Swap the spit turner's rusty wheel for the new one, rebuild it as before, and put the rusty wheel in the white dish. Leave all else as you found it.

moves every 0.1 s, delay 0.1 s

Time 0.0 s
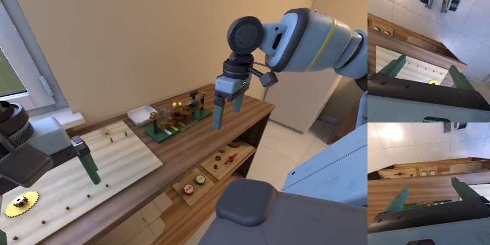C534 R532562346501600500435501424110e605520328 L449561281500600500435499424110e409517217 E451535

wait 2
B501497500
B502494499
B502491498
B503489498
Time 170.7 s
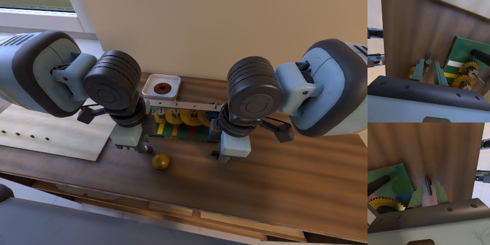C552 R526593296500600500489500401030e600534281 L472595302500600500511500599024e395537299 E509552

R500502500
hold
R500500500500499500470 L500499500500499500476
hold
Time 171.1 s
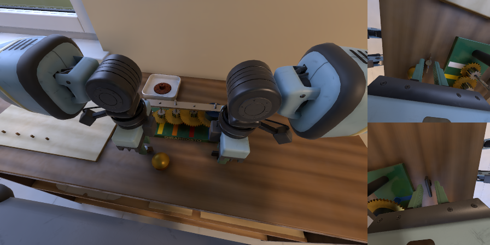C552 R526593296500600500490500401021e600534281 L472596302500600500511500599018e395537299 E509552

R500500501500500500500 L500500500
hold
R500500500
hold
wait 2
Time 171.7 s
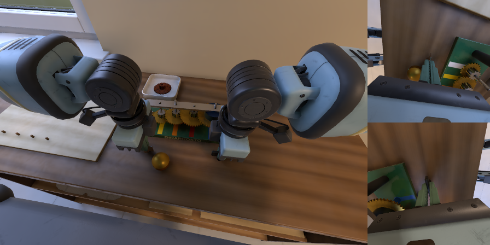C552 R526593296500600500490500401007e600535281 L472596302500600500510500599001e395537299 E509552

R500496500 L500496500
R500491500 L500491500
R500479502 L500479502
R499467505e498481499 L500468504
R498459511e495476499 L500459510e500490500
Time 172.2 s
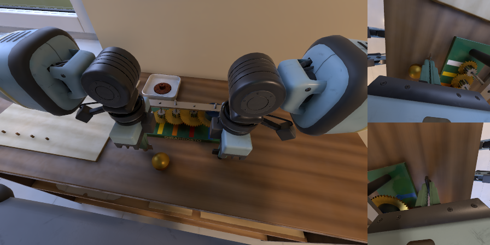C552 R526587296500600500490500401007e600530281 L472589302500600500510500599001e395533299 E509552

R497456517e492477500 L500456517e503477498
R496458526e488480502 L500458527e504473498
R495464533e483483504 L501464534500501500500e506479500
R494474538 L501474537
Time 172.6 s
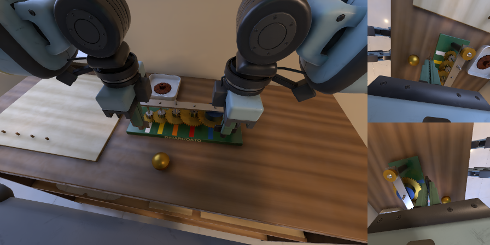C552 R524569305500600500490500401007e595521282 L472571312500600500510500599001e397525298 E509552

R494481539 L502480538500500500500
R496492531 L502491531
R498500521 L501500521
R499504510 L500504510
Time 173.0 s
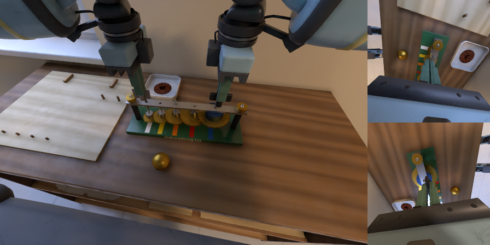C552 R522562319500600500490500401007e588520284 L472564326500600499511501599001e401523300 E509552

R499503503 L500503503
hold
R500501500
hold
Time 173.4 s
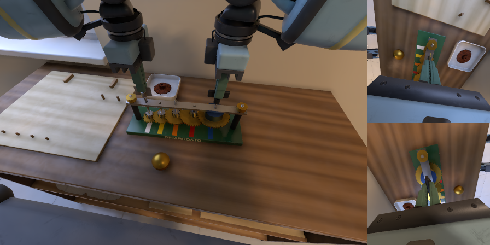C552 R521563321500600500490500401007e587521284 L472565327500600500511500599001e401524300 E509552

hold
hold
R500502500 L500503500
R500505500 L500506500
R500507500 L500507500
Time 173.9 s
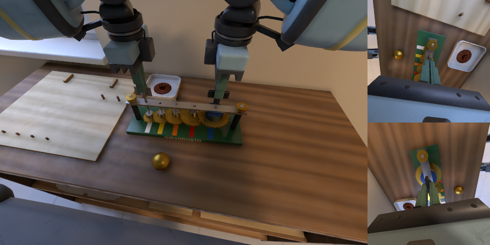C552 R521564321500600500490500401007e587521285 L472566327500600500511500599001e401525300 E509552

R500506500 L500505500
L500503500
R500501500
hold
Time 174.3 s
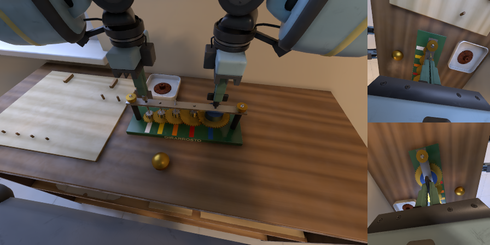C552 R521566321500600500490500401007e587522285 L472568327500600500511500599001e401525300 E509552

hold
R500502500 L500502500
R500505500 L500504500
R500509500 L500508500
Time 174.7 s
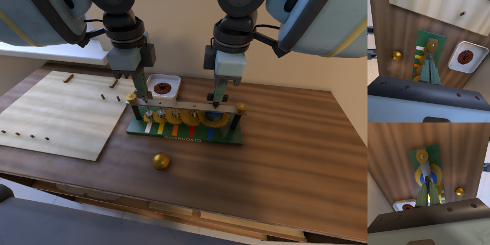C552 R521567321500600500490500401007e588523285 L472569327500600500511500599001e401526301 E509552

R500511500 L500511500
R500515500e502504500 L500514500
R500518500 L500518500
R500519500
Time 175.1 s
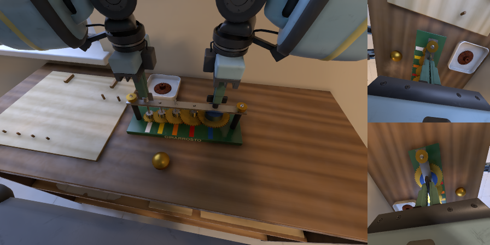C552 R521568322500600501490501401007e588522286 L472570328500600502511498599001e400527302 E509552

L500519500
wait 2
R500512500 L500512500e500501500
R500506500 L500506500
R500502500 L500502500
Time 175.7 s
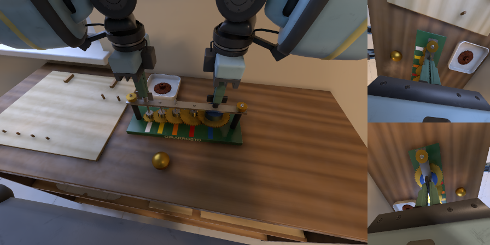C552 R521568322500600501490501401007e588522285 L472570328500600500511500599001e401526301 E509552

R500499500 L500499500
R500498500 L500498500
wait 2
R500499500 L500499500
R500500500500500500513 L500500500500500500513
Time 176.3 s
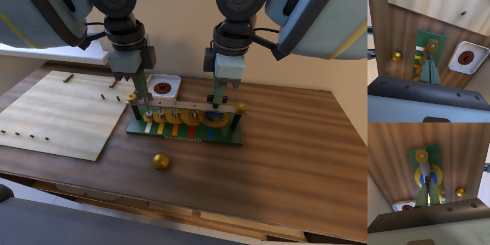C552 R521568321500600500490500401007e588522285 L472570327500600500511500599001e401526300 E509552

hold
hold
hold
R500500500 L500499500
R500497500 L500492500
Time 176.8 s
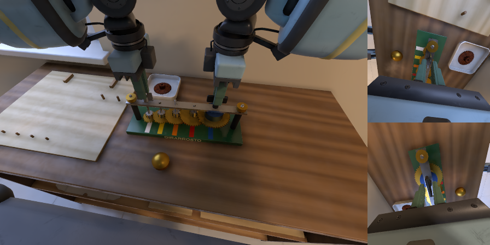C552 R521567321500600500490500401020e588522285 L472570327500600500511500599014e401526300 E509552

R500492500 L501485499500500500540
R500488500 L502480493500503500540
R501486499500500500540 L504480485500505500540
R508483495500500500540 L508488472500507500533
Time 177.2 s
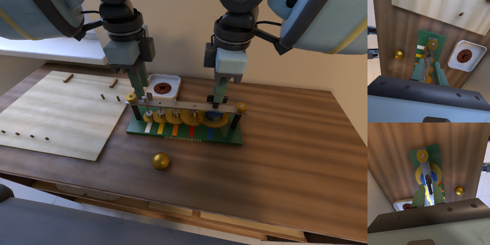C552 R521564321500600500490500401020e587520284 L473563325500600500513500599040e401522300 E509552

R516480490500500500540 L512498461500509500500e502493499
R528479483500500500540 L514509457500510500500e503498501
R537481477500500500540 L513519457500510500500e506503503
R542483475500500500540 L513528460500510500500e507508505
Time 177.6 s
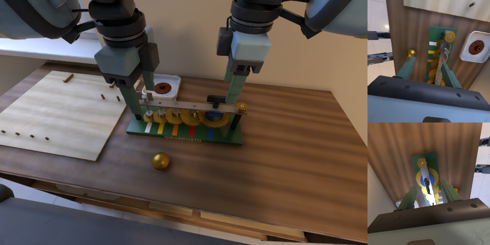C552 R530555316500600501490501401077e598517279 L478564309500600500526500596066e403522301 E509552

R543487474499500500500 L511535465499511500500
R542490474e536497472 L508539473499511500500
R539493476 L506542480499509500500
R529498482 L504536488500507500500
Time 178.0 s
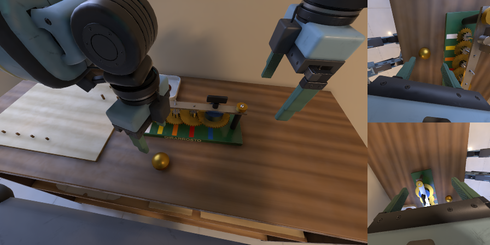C552 R548550305500600500490500401110e614516267 L483579296500600500541500591066e406529303 E509552

R519502489 L502528495500506500500
R509503494 L500516499
L500507500
L500502500
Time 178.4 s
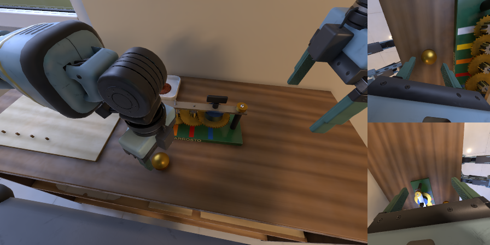C552 R555550300500600500490500401110e619518263 L484589293500600500547500588066e407534304 E509552

hold
hold
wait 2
L500509501
L500519501
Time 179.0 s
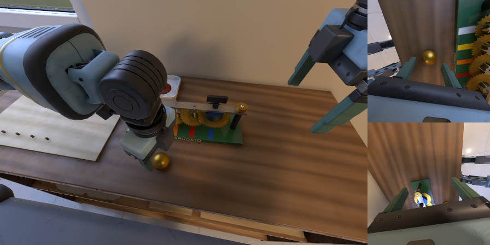C552 R555550300500600500490500401110e618518263 L484589293500600500547500588066e407534304 E509552

L500522500e499510501
L500519500e501507500
L500513500
L500507500
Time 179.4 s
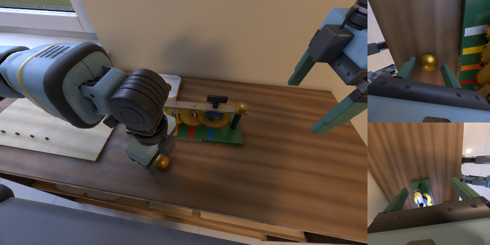C552 R555551301500600500490500401110e619518263 L484599294500600500547500588066e407539305 E509552

hold
hold
L500499500500500500467
hold
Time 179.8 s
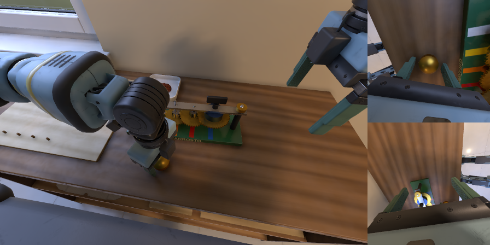C552 R555551301500600500490500401110e619518263 L484600294500600500547500588066e407540305 E509552

hold
hold
hold
hold
L500497500
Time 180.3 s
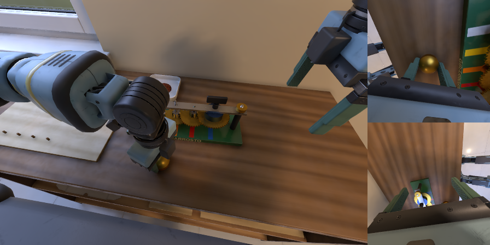C552 R555551301500600500490500401110e619518263 L484600294500600500547500588046e407540305 E509552

L500491500
L501479501
L501469503
L502460507
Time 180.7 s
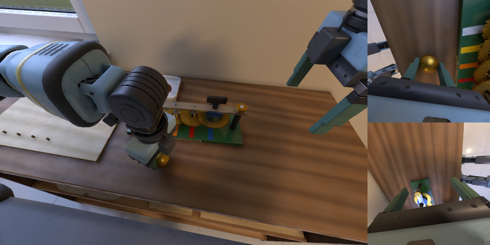C552 R555551301500600500490500401110e619518263 L484592294500600500547500588046e407535305 E509552

L504456513
Re500501500 L507458520e505477498
L509463527e507479499
L511470534e511486501
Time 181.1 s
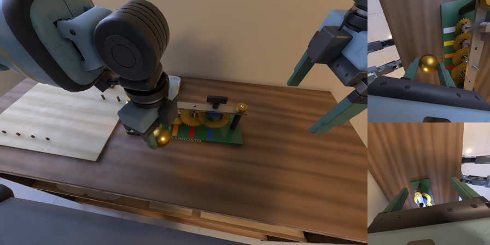C552 R555550300500600500490500401110e618517263 L486573302500600500547500588046e409525304 E509552

L513477540e514493503
L514487542e517496504
L513496540e517499504
L510503531
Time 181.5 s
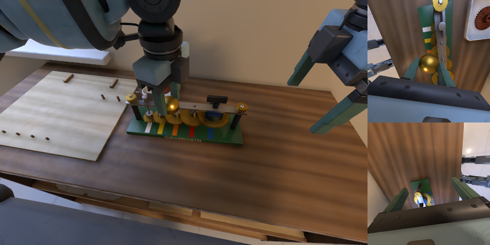C552 R555551301500600500490500401110e618517263 L491567320500600499547501588046e416523306 E509552

L507507521
L503506510
R500500500 L501504503
hold
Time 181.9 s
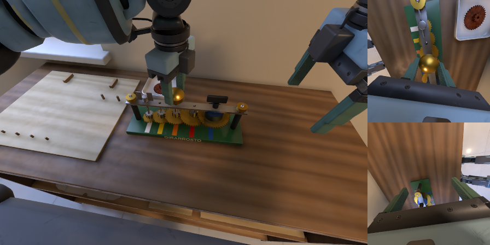C552 R555550300500600500490500401110e618517263 L493569325500600500547500588046e419525306 E509552

L500501500
hold
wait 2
L500502500
L500505500
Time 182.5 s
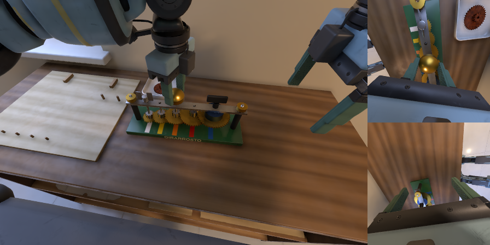C552 R555550301500600500490500401110e618517263 L493570325500600500547500588046e419525307 E509552

L500506499
L500505499
L500503500
hold
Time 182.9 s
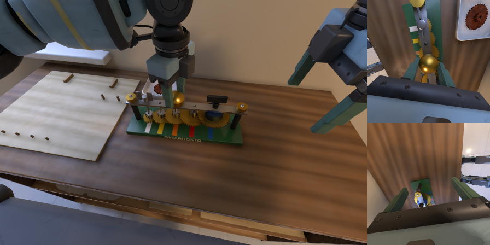C552 R555550301500600500490500401110e618517263 L493572325500600500547500588046e419526307 E509552

hold
hold
L500502500
L500505500
L500508500
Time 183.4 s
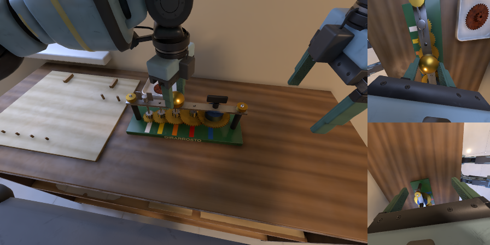C552 R555550301500600500490500401110e618517263 L493573325500600500547500588046e419527307 E509552

L500511500
L500515500
L500519500
L500520500
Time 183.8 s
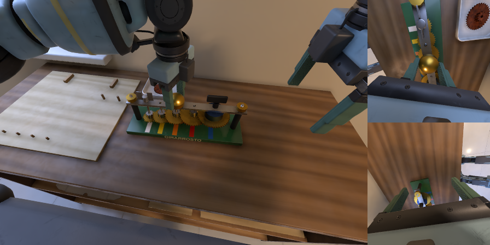C552 R555550301500600500490500401110e619518264 L493574326500600501547499588047e418528307 E509552

hold
hold
L500511500
L500505500
L500501500e501496499
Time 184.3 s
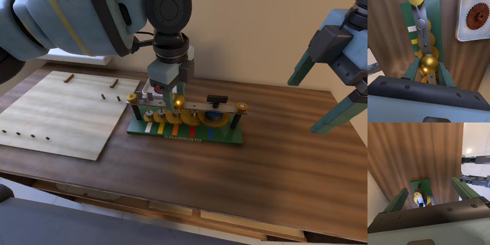C552 R555550301500600500490500401110e619518264 L493574326500600502547498588046e418528307 E509552

L500499500
L500498500
hold
hold
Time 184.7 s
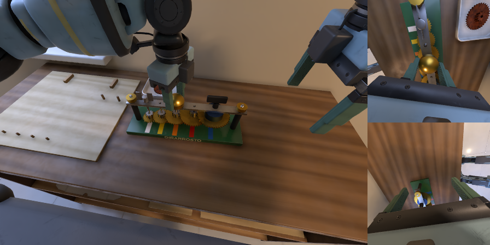C552 R555551301500600500490500401110e619518263 L493574325500600501547499588046e418527307 E509552

L500499500
L500500500498500500513
hold
hold
hold
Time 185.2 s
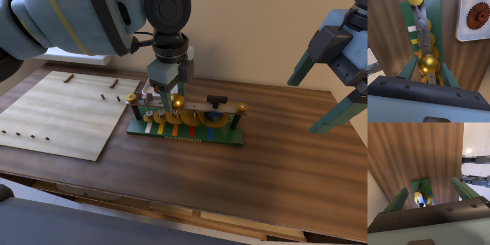C552 R555551301500600500490500401110e619518263 L493574325501600500547500588059e418527307 E509552

L500499499
L500494499
L500488500
L500484500
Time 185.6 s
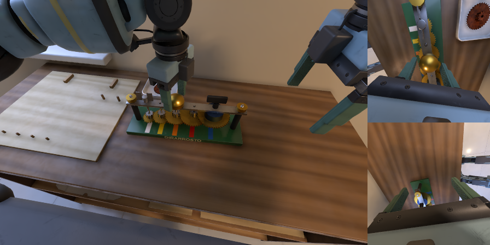C552 R555551301500600500490500401110e619518263 L493572325501600500547500588059e418526307 E509552

L499481500500500500540
L491479498500498500540
L481480496500495500540
L467481493500492501535
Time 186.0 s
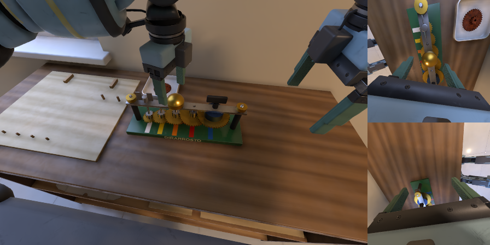C552 R555551301500600500490500401110e618518263 L489563324501600500544500590090e415522305 E509552

L456481490500490500500e460491485
L450483489500490500500e455492481
L449485489500490500500
L449487489500489501500
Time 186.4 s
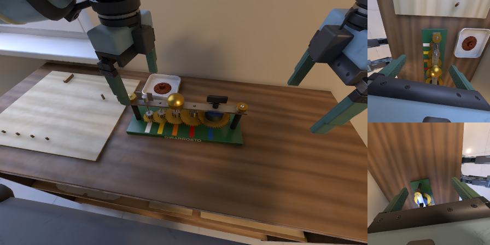C552 R555551301500600500490500401110e619517263 L469556320501600500530499595110e397520297 E509552

L449489488499489501500
L450491489499490500500
L453494490500491500500e465503472
L465498492500492501500
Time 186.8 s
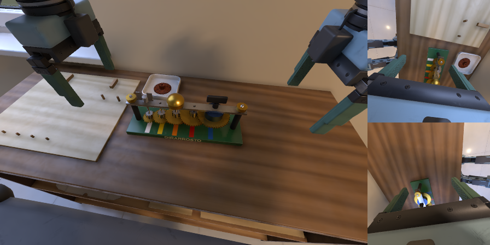C552 R555551301500600500490500401110e619517263 L448552314501600500515500599110e380521285 E509552

L477501494500495501500
L489502498
L497501500499499500500
hold
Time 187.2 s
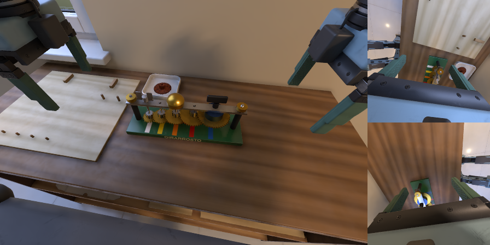C552 R555550301500600500490500401110e619517263 L441552313500600500511500599110e376523281 E509552

hold
hold
hold
hold
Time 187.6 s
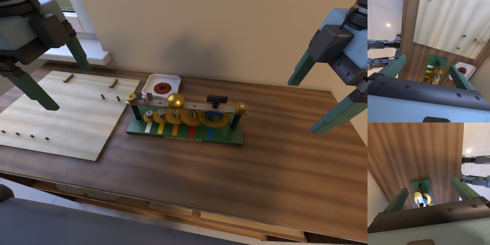C552 R555550301500600500490500401110e618517263 L442552313500600499510500599110e376523281 E509552

hold
hold
hold
hold
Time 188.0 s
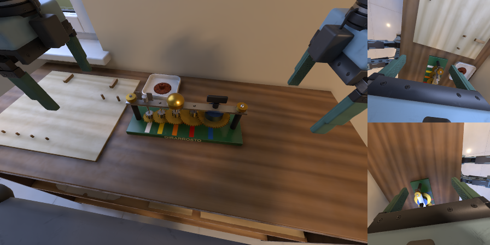C552 R555550301500600500490500401110e618517263 L442552313500600499510500599110e376523281 E509552

done
